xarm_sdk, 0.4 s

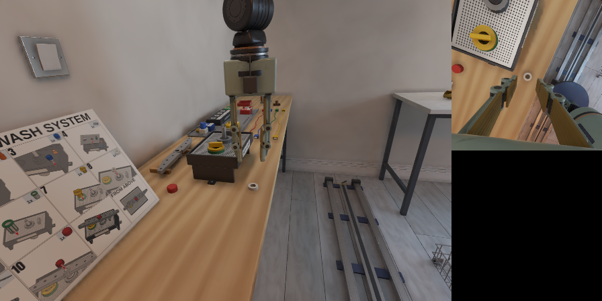R 546 -246 918, 1 -1 -100, -97 -23 -1, 50. Base. Camera 426 307 1162, 31 -87 -39, -95 -30 -7
arm.set_servo_cartesian([546.4, -246.4, 917.6, -179.6, -0.4, -76.5])
arm.set_gripper_position(240)
base.move(0.0, 0.0, 0.0)

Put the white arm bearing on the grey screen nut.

arm.set_servo_cartesian([544.0, -244.4, 863.9, -180.1, -0.1, -75.0])
base.move(0.0, -0.1, 0.0)
